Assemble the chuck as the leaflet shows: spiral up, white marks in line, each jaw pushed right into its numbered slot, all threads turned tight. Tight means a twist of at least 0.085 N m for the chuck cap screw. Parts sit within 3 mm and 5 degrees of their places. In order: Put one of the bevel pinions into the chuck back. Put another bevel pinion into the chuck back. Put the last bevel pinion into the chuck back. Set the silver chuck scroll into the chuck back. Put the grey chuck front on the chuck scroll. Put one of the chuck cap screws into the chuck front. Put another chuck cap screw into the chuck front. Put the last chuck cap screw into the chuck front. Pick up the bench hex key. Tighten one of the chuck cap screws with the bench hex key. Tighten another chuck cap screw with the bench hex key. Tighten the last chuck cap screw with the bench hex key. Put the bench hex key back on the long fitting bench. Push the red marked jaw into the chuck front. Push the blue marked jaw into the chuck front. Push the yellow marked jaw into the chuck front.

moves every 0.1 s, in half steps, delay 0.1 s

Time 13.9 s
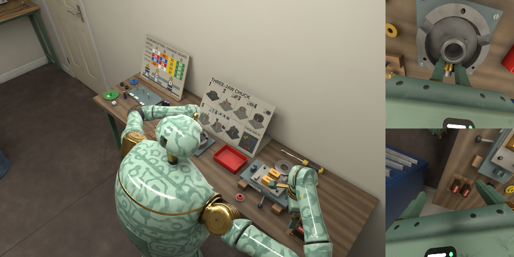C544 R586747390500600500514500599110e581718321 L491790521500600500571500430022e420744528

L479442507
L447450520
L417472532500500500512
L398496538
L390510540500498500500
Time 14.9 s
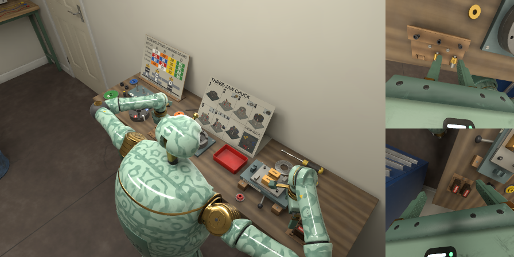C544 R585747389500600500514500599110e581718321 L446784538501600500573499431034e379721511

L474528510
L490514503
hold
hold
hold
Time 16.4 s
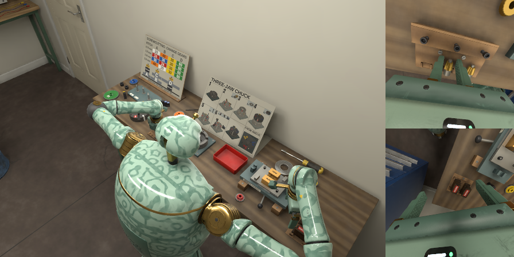C544 R586747390500600500514500599110e581718321 L442796539499600500573501432017e379722511

hold
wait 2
L500470500
L502442499500504500500
L521436497500526500500
L547446495500554500500
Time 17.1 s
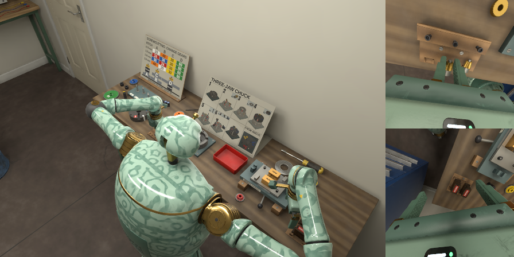C544 R586747389500600500514500599110e581718321 L443788539500600500571501429017e378720510

L569464496500578500500
L579480495500592500500
L583486493502598499500
L583488493502598499500
L583488493502596499500e579536536
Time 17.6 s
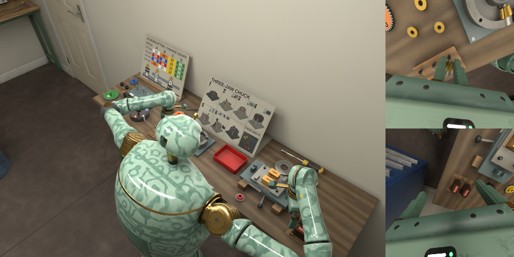C544 R586747390500600500514500599110e581718321 L463781538500600500498500400017e391731520

L583488493500596500500
L583488493502598499500
L582490491501596497500
L576494493501594497500
L567504493502588499500
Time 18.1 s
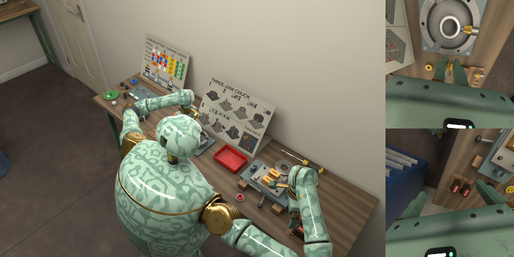C544 R586747390500600500514500599110e581718321 L486778536500600500419500441017e414740528

L544522497502554499500
L521538497500518500500e522538490
L506528499
hold
hold
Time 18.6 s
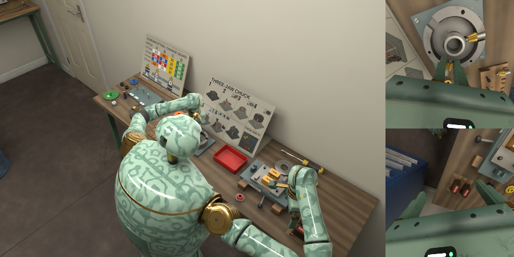C544 R586747390500600500514500599110e581718321 L494784535500600500404500471017e426748527

L498502496
L496504493
L497506495
L499506498
L500510500
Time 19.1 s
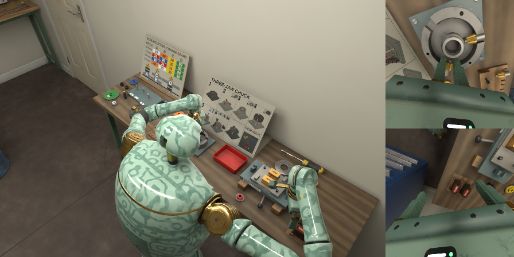C544 R586747389500600500514500599110e581718321 L494786535500600500404500471017e425748527

L500514500
L500516500
L498518501
L498514501
L500510500
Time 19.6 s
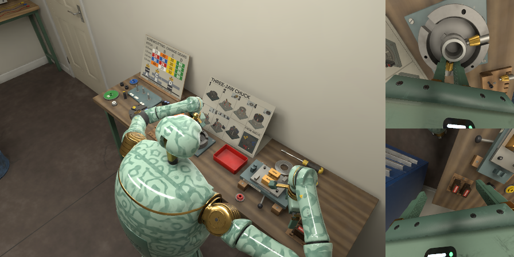C544 R586747390500600500514500599110e581718321 L494790535500600500404499471017e425752526

hold
hold
hold
L499500498502500499510
L499500498502500499504
hold
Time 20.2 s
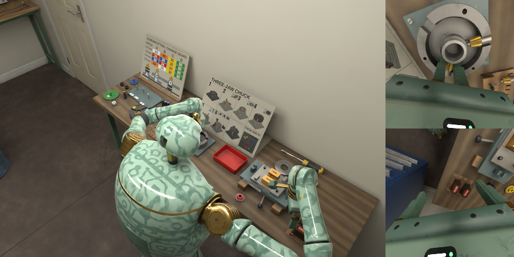C544 R586747390500600500514500599110e581718321 L494791535500600500404500471027e424752525

hold
hold
hold
L498480501
L498448501
L476438497500516500500
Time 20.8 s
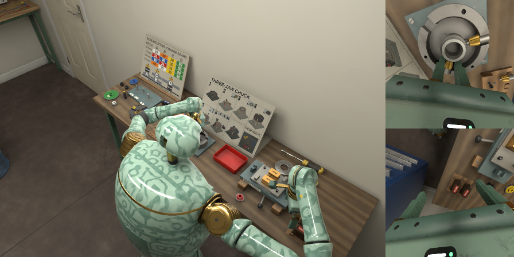C544 R586747390500600500514500599110e581718321 L494786535500600501404500471021e425749527

L434452493500546500500
L398476490498570501513e404490484
L377500488498584501500e383500466
L374514487500586500500
L380516486500582500500e374452449
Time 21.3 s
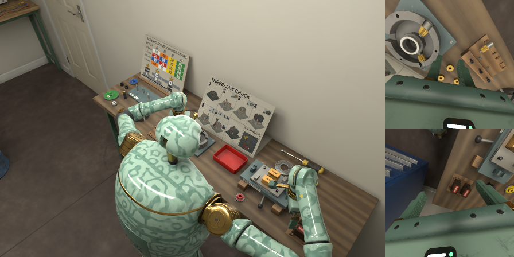C544 R586747390500600500514500599110e581718321 L468781532501600500406500533034e399744521

L395516487500574500500e386402451
L429528491500552500500e426396465
L461536496500530500500
L484524500500512500500
hold
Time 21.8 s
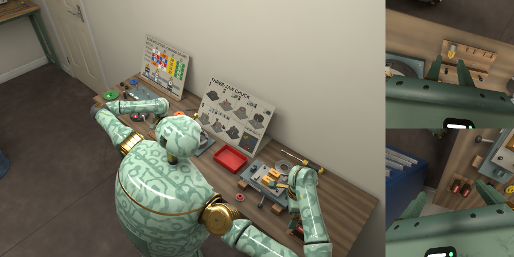C544 R586747389500600500514500599110e581718321 L451788531500600500427500569034e381724513

L499500498500500500500
hold
L500504500
L498518501
L498534501
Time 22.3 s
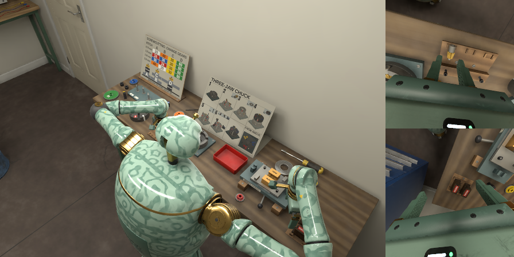C544 R586747390500600500514500599110e581718321 L451788531500600500427500569034e381725513

L500538500
L500532500
L500518500
hold
L499500498
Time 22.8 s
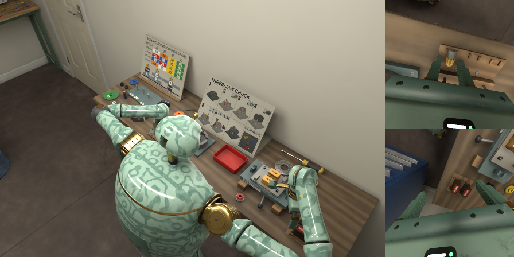C544 R586747390500600500514500599110e581718321 L451796531500600500427500569034e382729513

L499500498500500500476
hold
hold
hold
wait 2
L500470500
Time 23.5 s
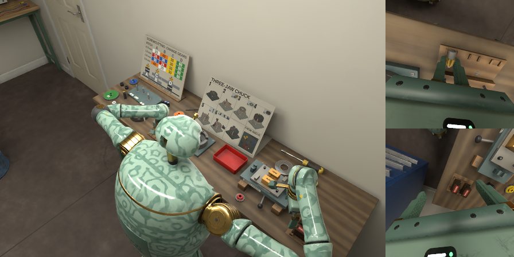C544 R586747390500600500514500599110e581718321 L451796531500600500427500569018e382729513

L503440501501496502500
L520428498499478503500
L538432495498458501500
L561456494498432501500
L579480493498412501500
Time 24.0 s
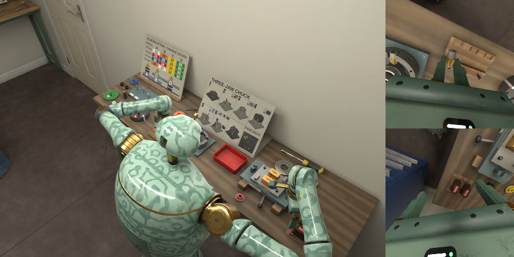C544 R585747390500600500514500599110e581718321 L459781530500600499409500542018e389737517

L589490492500402500500
L590494489500400500500
L589494488500400500500
L588494490500400500500
L588494490500400500500
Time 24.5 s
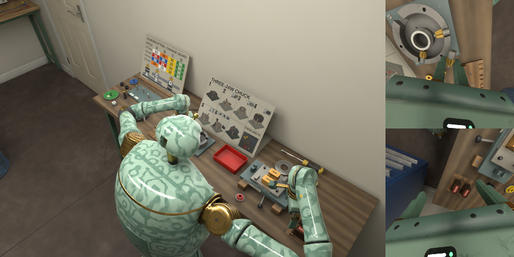C544 R586747390500600500514500599110e581718321 L481779527500600500408500461018e409742526

L586494490500402500500e585492517
L582498491500402500500e579492511
L575504491500408500500e570492507
L551520493501440497500
L525534495501474497500
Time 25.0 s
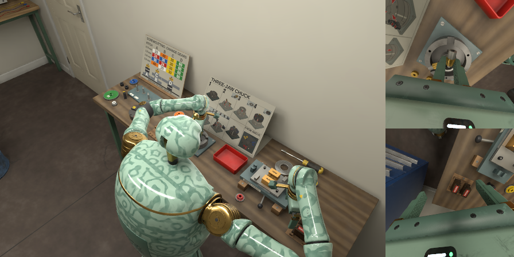C544 R586747389500600500514500599110e581718321 L503780525499600500471500404018e432739530

L506526499
L500508500
hold
hold
L500502500
L500506500500502500500
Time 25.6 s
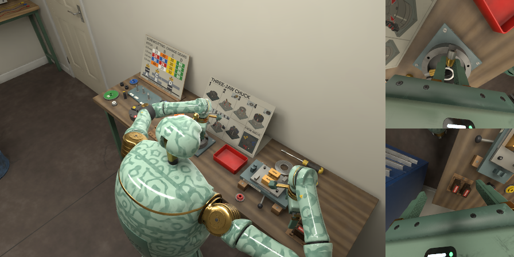C544 R586747389500600500514500599110e581718321 L505784525500600500477500403018e434742529

L499506498
L499506498
L500508500
L500512500
L500516500
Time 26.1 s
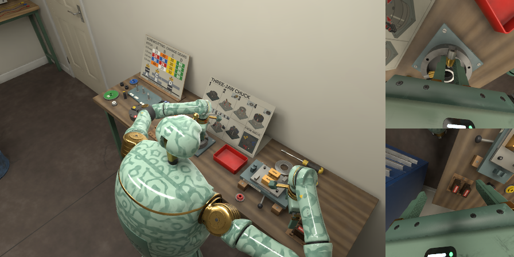C544 R586747390500600500514500599110e581718321 L505787525500600500476500403018e434744529

L502518499
L501516497
L500512500
L500506500
hold
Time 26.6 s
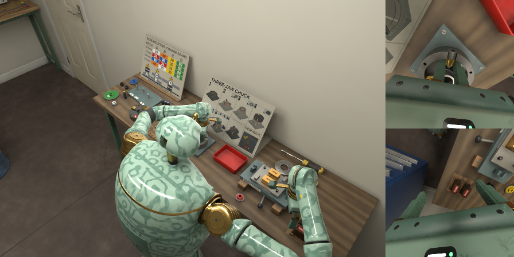C544 R586747390500600500514500599110e581718321 L505791525500600500476500403018e434746528

hold
R505500525 L500500500500500500510
R511504553 L500494500500500500504
R519518581 L502466499
R524530598e539456579 L495434498
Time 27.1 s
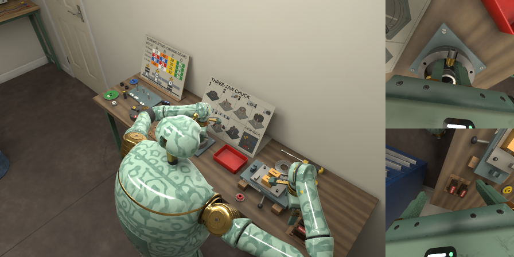C544 R587748397500600500514500599110e586713330 L505790525499600500476500403022e434745529

R523534608 L460416497
R522534611 L417420495
R523536613 L391428493
R525536612 L384434493
R525536612503500501500 L383434491
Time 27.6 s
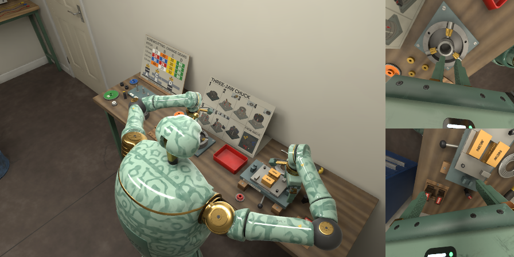C544 R594757424500600499514501599110e594706352 L490771524501600501476501403022e420732530

R525536612 L383434491
R525536612 L383436491
R525536612 L386438492
R526536614 L408448494
R527538611 L434464495
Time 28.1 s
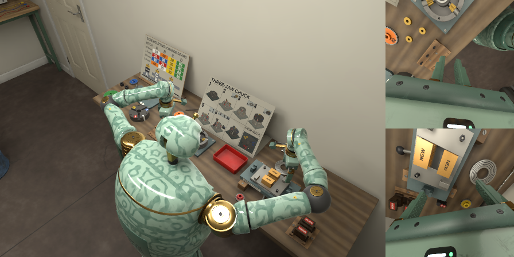C544 R601768458499600499514501599110e594710389 L457752522501600501476501403022e386720517

R524552598 L465482499
R519566581 L487494501
R513566548
R505556518 L499500498
R501530502
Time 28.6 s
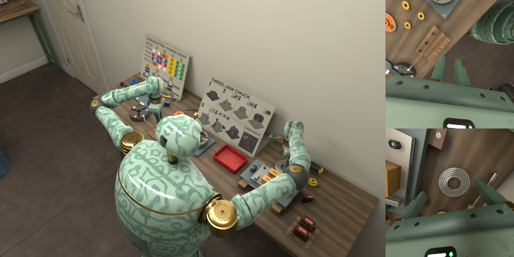C544 R606784478499600499514501599110e588720409 L450748522501600500476500403022e383719514

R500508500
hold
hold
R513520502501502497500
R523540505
